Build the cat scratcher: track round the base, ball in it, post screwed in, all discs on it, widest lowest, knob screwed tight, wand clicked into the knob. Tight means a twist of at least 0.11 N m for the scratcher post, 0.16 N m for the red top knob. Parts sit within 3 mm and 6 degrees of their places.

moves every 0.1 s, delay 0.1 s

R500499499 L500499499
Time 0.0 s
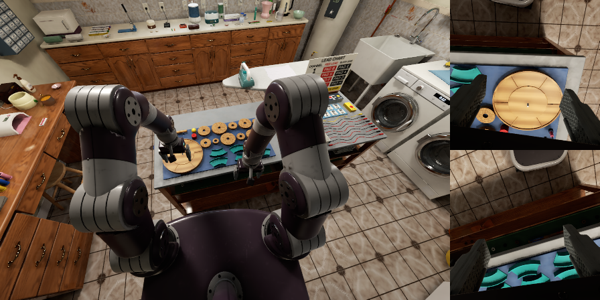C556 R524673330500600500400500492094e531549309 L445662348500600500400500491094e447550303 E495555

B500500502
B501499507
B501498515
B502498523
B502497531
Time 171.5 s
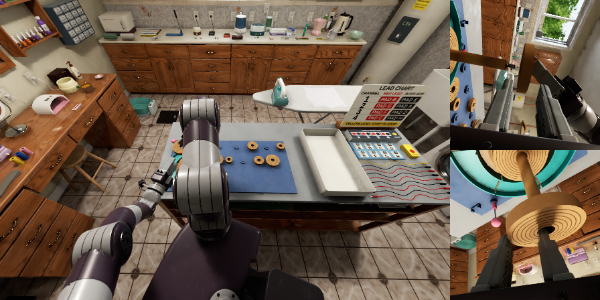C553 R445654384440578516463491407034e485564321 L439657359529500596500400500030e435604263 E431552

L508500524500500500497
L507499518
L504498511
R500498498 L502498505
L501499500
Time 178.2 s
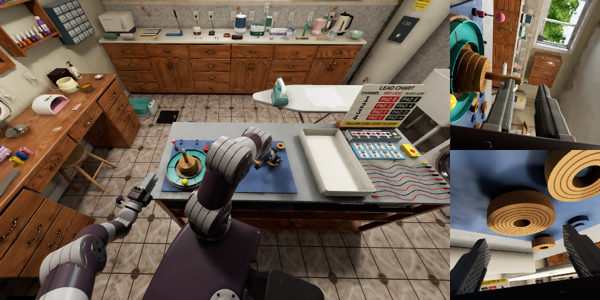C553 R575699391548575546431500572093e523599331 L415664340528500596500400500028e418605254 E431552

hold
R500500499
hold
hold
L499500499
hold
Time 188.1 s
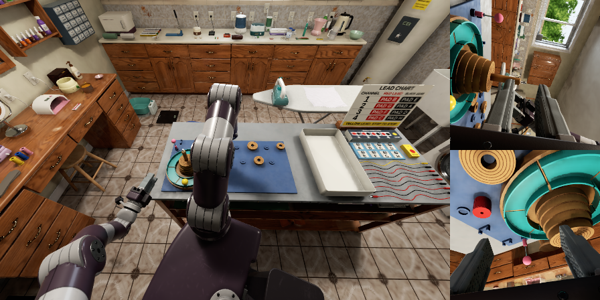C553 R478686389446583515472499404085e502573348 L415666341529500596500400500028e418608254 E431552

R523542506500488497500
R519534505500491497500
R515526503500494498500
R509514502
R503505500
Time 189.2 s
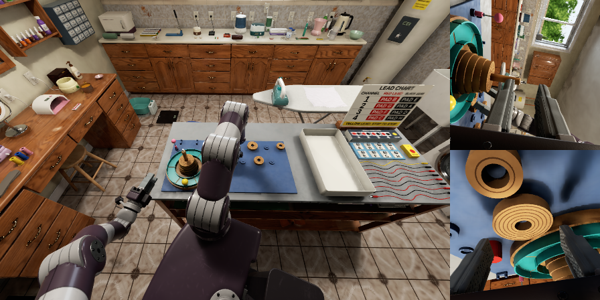C553 R485701392448585508484500401085e508591355 L415666341529500596500400500028e418608254 E431552

R500505499501499500497
R500504499
R500504499
R500505498
R500505498
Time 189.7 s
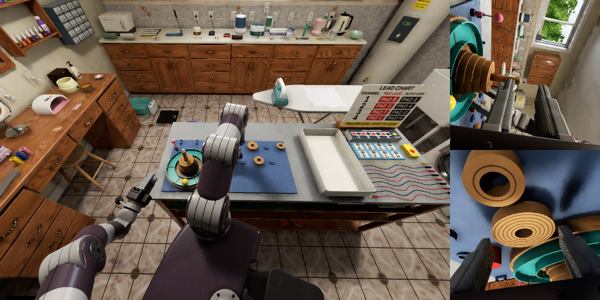C553 R485705392447585508485500401082e508594356 L415666341529500596500400500028e418608254 E431552

R501504499
R501504499
R500502499
R500500499
hold
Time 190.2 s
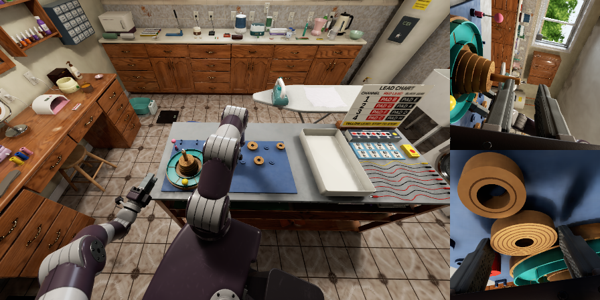C553 R485707392447585508485500401082e508595356 L415666341529500596500400500028e418608254 E431552

R500499499500500500497
hold
R500499499500500500497
hold
R501498499500500500497
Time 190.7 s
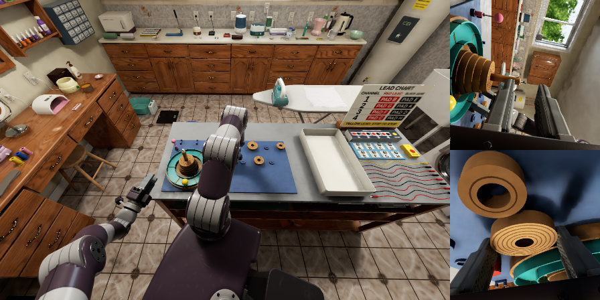C553 R485707392448585508485500401076e508595357 L415666341529500596500400500028e418608254 E431552

hold
R500499498500500500497
R500499498
hold
R500499499500500500497
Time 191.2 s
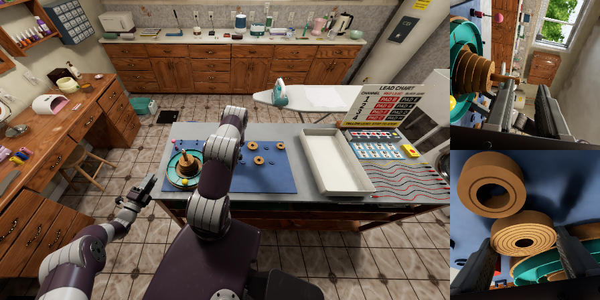C553 R485707392448585508485500401074e508595357 L415666341529500596500400500028e418608254 E431552

R500499499
R501497499
R501488499
R500478498
R497467497
R493458496500498500500
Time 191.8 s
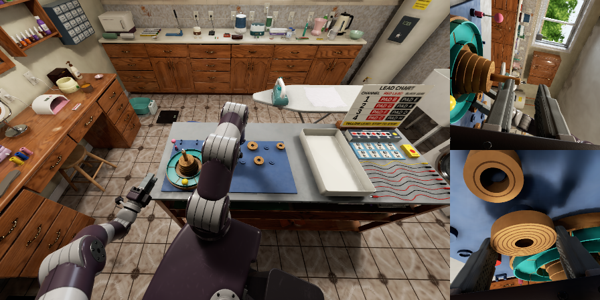C553 R485699391448585508485500401074e507588354 L415666341529500596500400500028e418608253 E431552

R487450494500497500500
R481445491500497500500
R476442490500496501500
R473443488499495501500
R466448486499495500500
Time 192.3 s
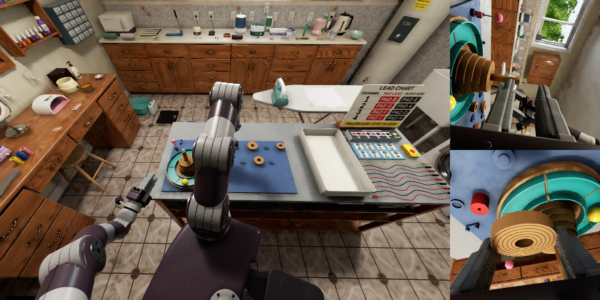C553 R474670387448585506490501400074e498564344 L415666341529500596500400500028e418608254 E431552

R459456484499496500500
R452471482500496501500
R448485480500496501500
R452495481499497501500
R461501485
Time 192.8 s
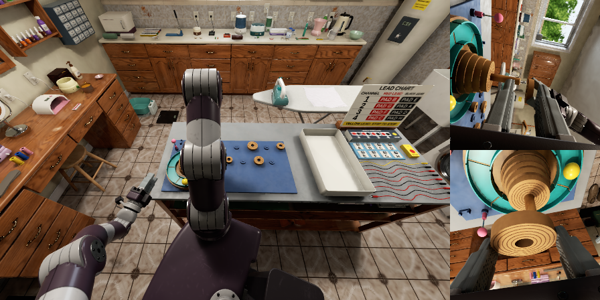C553 R449657379448585502496500400074e484553334 L415666341529500596500400500028e418608254 E431552

R477509491500499501500
R491515495
R498511497
R500503499
hold
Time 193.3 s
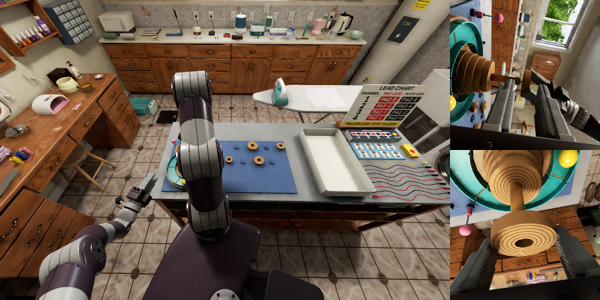C553 R443662376447585501497500400074e480556336 L415666341529500596500400500028e418608254 E431552

hold
R501501500
R501503501
R501504501
R501504500
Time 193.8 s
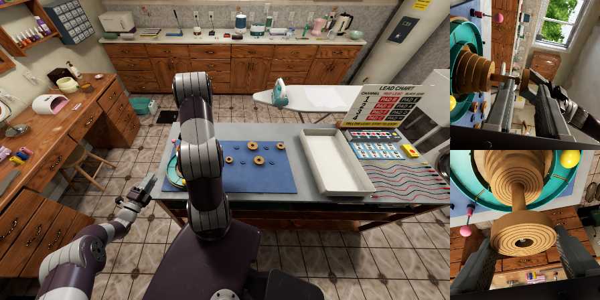C553 R443664377447585501497500400074e480557337 L415666341529500596500400500028e418608254 E431552

R501504499
R501505498
R501514498
R500523499
R500526499
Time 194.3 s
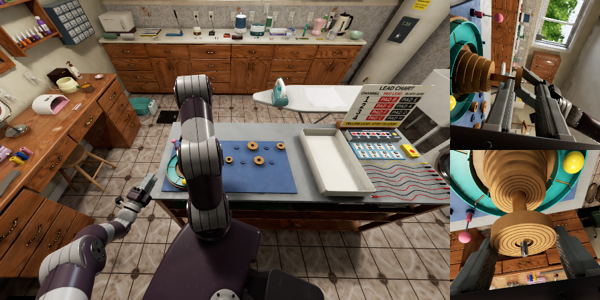C553 R443672377447585501498500400074e480562341 L415666341529500596500400500028e418608254 E431552

R501523499
R501520499
R501518499
R501514498
R501510499
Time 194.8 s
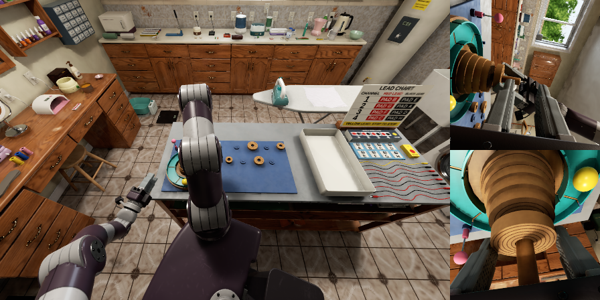C553 R443683377447585501498500400074e479570346 L415666341529500596500400500028e418608254 E431552

R500505499
hold
hold
hold
R501498499500500500514
hold
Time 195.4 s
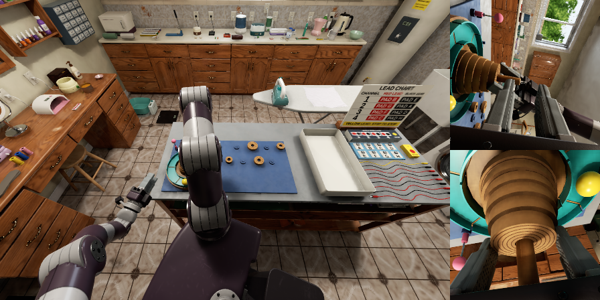C553 R443684377447585501497500400076e479571347 L415666341529500596500400500028e418608254 E431552

hold
hold
R500492498
R500479498
R501465498500502500500
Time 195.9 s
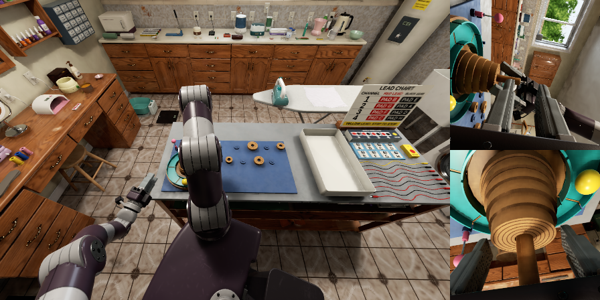C553 R443680377447585501497500400088e479568345 L415666341529500596500400500028e418608253 E431552

R501455499500507500500
R506452502500511500497
R515452506500514500500
R529465513500516500497
R545486520500518500497
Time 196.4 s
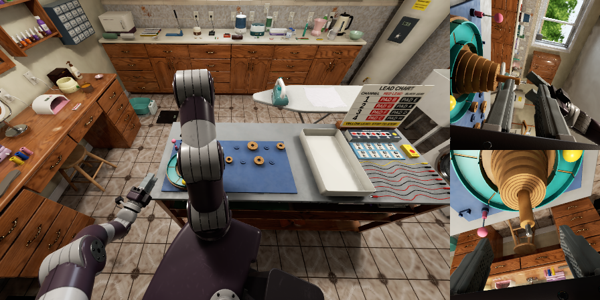C553 R450657381449585513476501403084e484552332 L415666341529500596500400499028e418608254 E431552

R556504525500520500497
R559515526500521500497
R558520525500522500497
R556524523500522500500
R556525523500523499500
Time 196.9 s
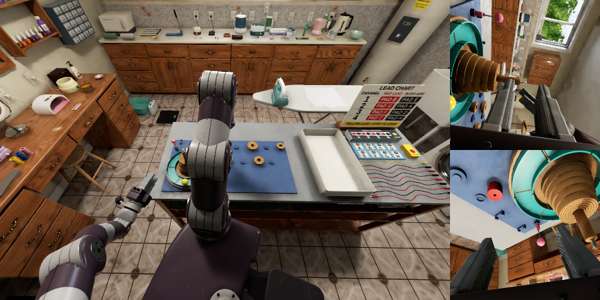C553 R480665394456584531441499419078e498558338 L415666341529500596500400500028e418608254 E431552

R557526523500523499500
R557526523501523499500
R557526523501523499500
R558526523500523499500
R558526523500522499500
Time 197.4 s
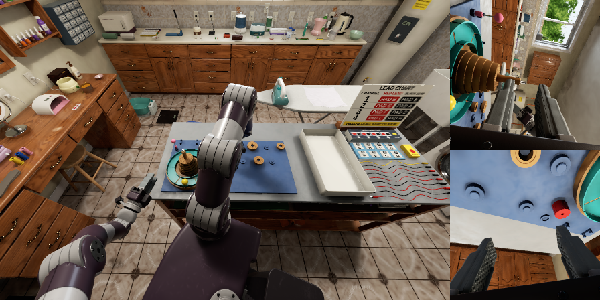C553 R510679407472585545414499450078e512571345 L415666341529500596500400500028e418608254 E431552

R557526522501521499500
R557526521501520498500
R553525520501518498500
R547523518501515499500
R538523514500512499500
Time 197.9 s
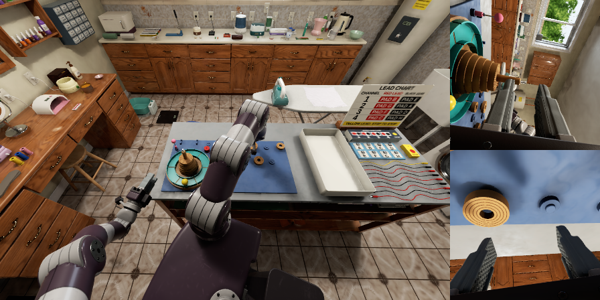C553 R538693418489585552402499480078e524589350 L415666341529500596500400500028e418608254 E431552

R528522510500509499500
R517516506501506499500
R508507502
R502501500
hold
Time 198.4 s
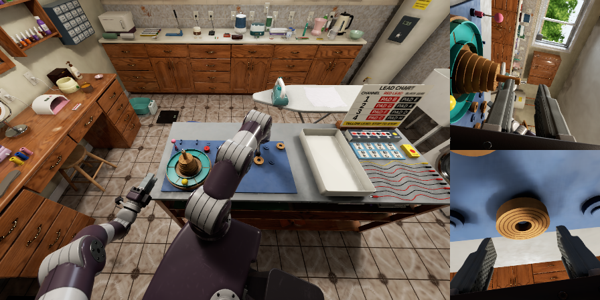C553 R546701421494585553401500489078e527597352 L415666340529500596500400500028e418608254 E431552

hold
R500500499
R500503499
R499504499
R499504499500501500497
R499504499 L500499499
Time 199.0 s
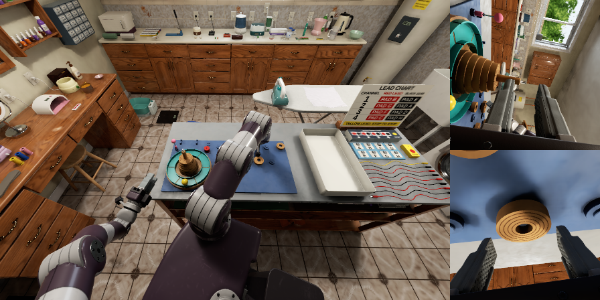C553 R546702421494585553401500489078e527599352 L415666341529500596500400500028e418608254 E431552

R499505498
R500505498
R500505499
R500504499
R500504499
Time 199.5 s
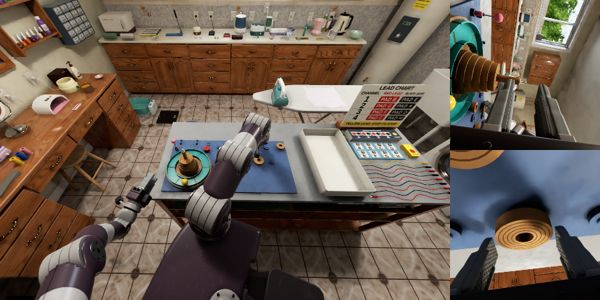C553 R545705421495585553401500490075e527602352 L415666341529500596500400500028e418608254 E431552

hold
hold
hold
R499499498500500500497
hold
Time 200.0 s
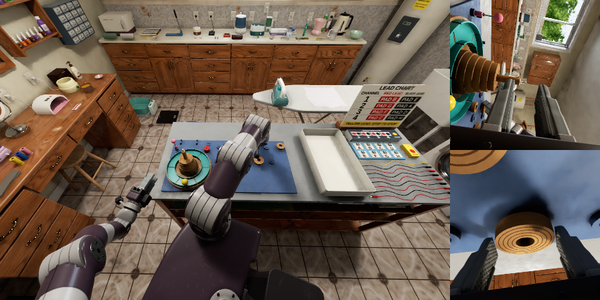C553 R546707421495585553400500490072e527603352 L415666341529500596500400500028e418608254 E431552

R500499499500500500497
hold
R500499498501500500497
hold
R499499498500500500497
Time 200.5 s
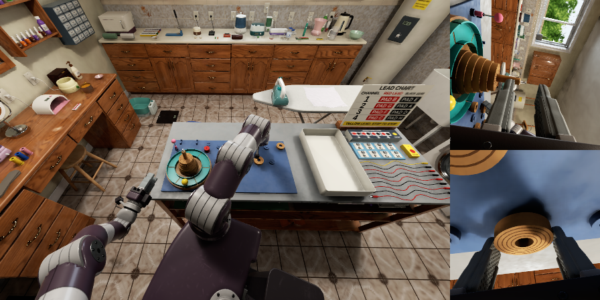C553 R546707421495584553400500490067e527603352 L415666341529500596500400500028e418608254 E431552

R499499499
hold
R500499499500500500497
hold
hold
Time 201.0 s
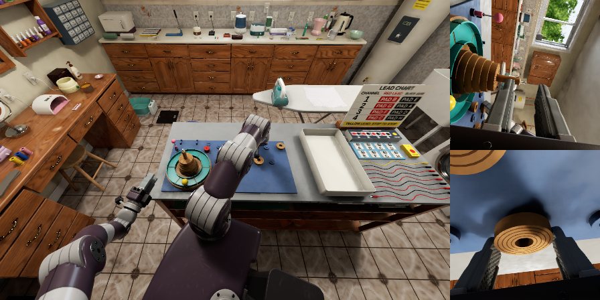C553 R546707421495585553400500490066e527603352 L415666341529500596500400500028e418608254 E431552

R500489498
R498478497500499500500
R492468495500497500500
R484464492500494500500
R470465487500491500500
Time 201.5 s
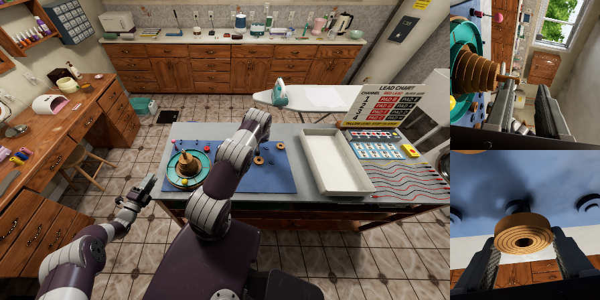C553 R542695420493585553401500486066e525591351 L415666341529500596500400500028e418608253 E431552

R456469481500489500500
R449472478500487500500
R446474476500486501500
R445474476499485501500
R446474476499484501500
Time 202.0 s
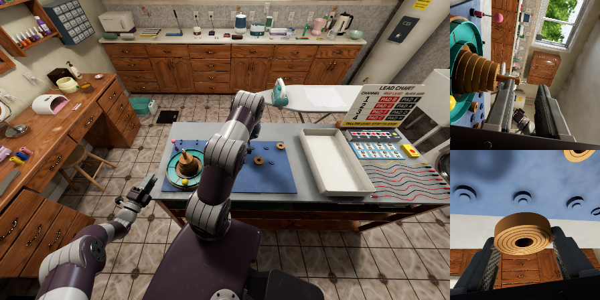C553 R514678408480585549408501461066e513572345 L415666341529500596500400500028e418608254 E431552

R446474475500483501500
R446474475500483501500
R446474475499483501500
R446474475499483501500
R446475475499484501500
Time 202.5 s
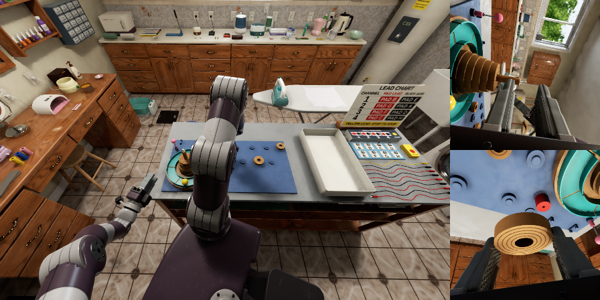C553 R488666397467585542422501437066e499557337 L415666341529500596500400500028e418608254 E431552

R446477475500484501500
R445480474500485501500
R444485474499486501500
R445491475499487501500
R449496476500488501500
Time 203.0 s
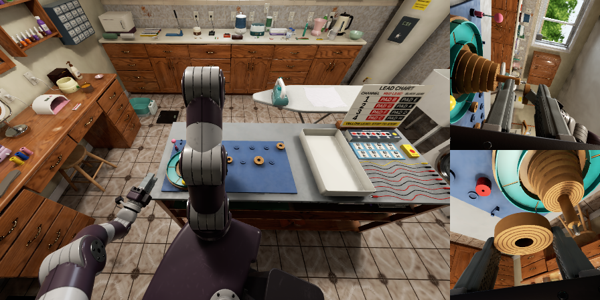C553 R458657385458585532440500420066e486549329 L415666341529500596500400500028e418608254 E431552

R456500479500491501500
R466504483500495501500
R480510490
R492514495500499500500
R499510498
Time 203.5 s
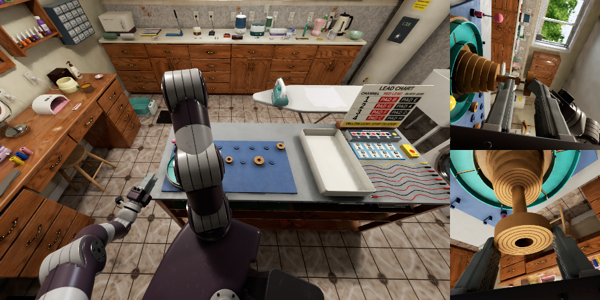C553 R443662378455585528448500415066e478552328 L415666341529500596500400500028e418608254 E431552

hold
R501499498
hold
hold
hold
